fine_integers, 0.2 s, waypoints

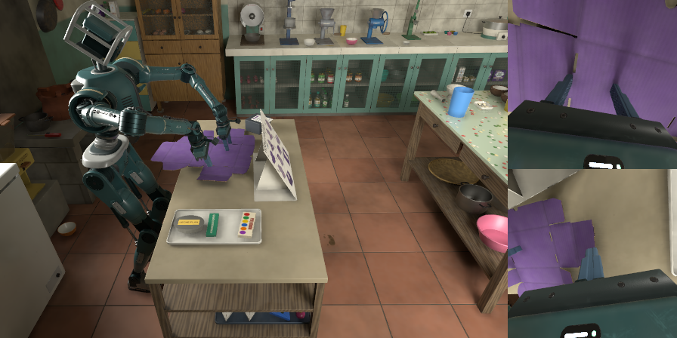R 482 -157 135, 26 18 -95, -1 -98 -19, 0. L 528 221 17, 17 -2 -99, -10 -99 0, 70. Base. Camera 734 -1469 980, -3 83 -55, 100 3 -1
48219,-15707,13498,-29308,489,-3791,0,52842,22077,1658,31188,-1640,2702,7007,0,0,0

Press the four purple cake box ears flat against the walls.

45920,-16683,13166,-28877,504,-3992,47,52341,20522,1259,31228,-1524,2741,7034,8,-17,-5
